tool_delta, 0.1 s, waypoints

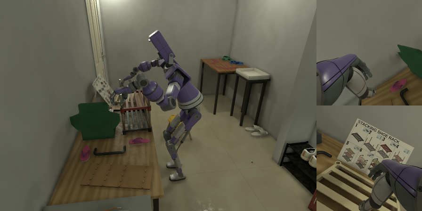R -377 807 2198, -6 98 -17, -99 -8 -9, 71, tips 14 4 124, 21 90 125, 4 90 125, -13 90 121. L -265 533 1148, -34 94 -4, 93 34 12, 30, tips 15 -24 124, 21 -69 125, 4 -70 125, -13 -70 121. Base. Camera 955, -1 43 90, 100 1 0

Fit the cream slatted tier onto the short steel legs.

R490497561507515507500t500500500m500500499r500501500 L501500500500500500501t500501500i500499500m499500500r500500500 B500500500
